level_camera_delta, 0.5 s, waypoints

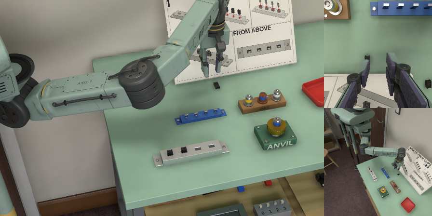R 117 1019 1300, -1 100 0, -97 -1 -23, 28. Base. Camera 1121, -2 67 74, 100 3 0

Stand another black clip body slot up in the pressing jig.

R516535544501500499500 B500500500
